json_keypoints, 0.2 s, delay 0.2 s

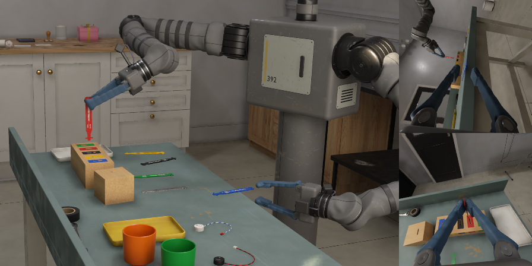R 555 -357 206, 78 -37 -50, -43 -90 -1, 1. L 319 101 2, 23 -97 0, 0 0 -100, 30. Camera 1674 1127 598, -71 -66 -25, -69 72 3
{"right": {"points": [461.0, -313.0, 267.0, 559.2, -347.7, 206.5, 550.3, -366.5, 206.4]}, "left": {"points": [291.6, 218.1, 2.4, 319.5, 101.5, -23.0, 319.4, 101.3, 27.1]}}

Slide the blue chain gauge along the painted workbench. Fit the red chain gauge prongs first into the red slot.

{"right": {"points": [461.8, -313.6, 253.6, 559.8, -349.4, 193.5, 551.3, -367.5, 193.6]}, "left": {"points": [291.6, 218.2, 2.2, 319.5, 101.5, -23.2, 319.4, 101.4, 26.9]}}
